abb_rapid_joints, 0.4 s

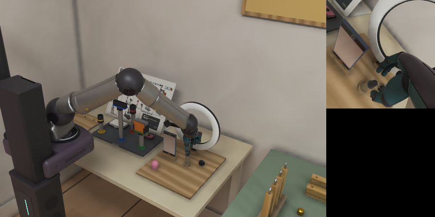R joints 71 60 32 83 17 32 -89, 491 -354 851, 0 0 -100, 95 32 0, 41, tips 15 19 124, 24 75 125, 6 75 125, -10 40 66, -21 39 60. Torso joints 703. Base. Camera -679 -1016 1781, 72 50 -47, 58 -81 2
MoveAbsJ [71.5,59.9,31.5,83.2,17.1,32.1,-89.5], vmax, fine, tool0;
g_MoveTo 40.7;
Set_thumb [15.3,18.8,124.2];
Set_index [23.7,74.6,125.3];
Set_middle [6.4,74.5,124.9];
Set_ring [-9.9,40.2,66.4];
Set_little [-21.2,38.9,59.5];
Set_torso [703.3];
Set_base [0.0,0.0,0.0];

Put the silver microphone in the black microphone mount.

MoveAbsJ [71.6,65.1,31.7,81.9,16.4,29.1,-92.0], vmax, fine, tool0;
g_MoveTo 40.8;
Set_thumb [15.4,18.7,124.2];
Set_index [23.7,74.4,126.0];
Set_middle [6.4,74.6,124.9];
Set_ring [-10.0,41.0,66.0];
Set_little [-20.6,38.9,59.5];
Set_base [0.1,0.0,0.0];
